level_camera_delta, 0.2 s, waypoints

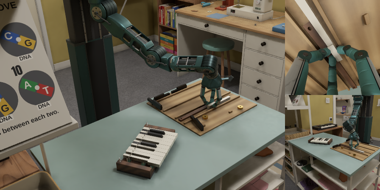R 284 803 1387, 0 100 0, -40 0 -92, 14, tips 0 -13 151, 17 10 153, -11 6 152. Base. Camera 836, -3 47 88, 100 6 0

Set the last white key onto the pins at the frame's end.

R500500500500500500486t500504498i489494495m507496496
